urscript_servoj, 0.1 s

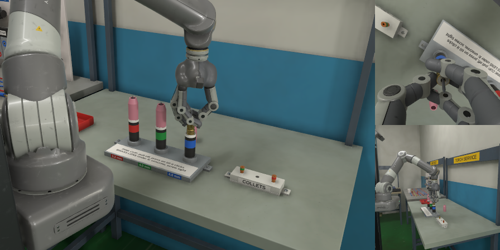R joints -62 37 -77 116 22 73 172, 522 11 146, 0 1 -100, -67 74 0, 13, tips 0 -10 173, 30 -11 169, 0 26 179, -30 -9 169. Torso joints 716. Camera -243 -601 570, 70 58 -41, 65 -76 3
servoj([-1.0738, 0.6539, -1.3396, 2.0227, 0.3904, 1.2715, 3.0089])
rq_move(232)
set_thumb([0.000, -0.010, 0.173])
set_index([0.030, -0.011, 0.169])
set_middle([0.000, 0.026, 0.179])
set_ring([-0.030, -0.009, 0.169])
set_torso([0.716])

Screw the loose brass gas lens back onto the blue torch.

servoj([-1.0820, 0.6500, -1.3471, 2.0347, 0.3848, 1.2709, 3.0083])
rq_move(255)
set_thumb([0.000, -0.004, 0.170])
set_index([0.030, -0.010, 0.169])
set_middle([0.000, 0.018, 0.177])
